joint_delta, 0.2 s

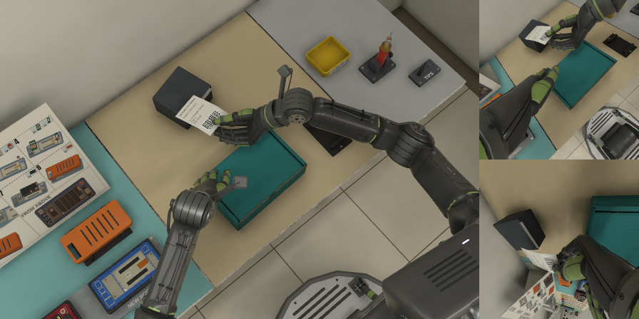R joints 57 20 -46 83 59 -65 171, 645 -7 136, 62 78 -9, -5 -8 -100, 0, tips 15 40 124, 20 51 125, 3 51 125, -12 47 122, -27 49 110. L joints 83 45 -72 105 88 -80 49, 455 113 151, -42 -20 -89, -89 30 35, 30, tips 56 -104 74, 27 -143 97, 4 -154 102, -18 -145 98, -40 -122 85. Torso joints 335. Base. Camera 158 294 1360, 29 -21 -93, -63 -78 -2

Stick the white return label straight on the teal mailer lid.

R364428655638341364517500t501511496i500493497m500496498r500500500l500500500 L500500500501500500500501t500500500i500500500r500500500l501501501 B500500500
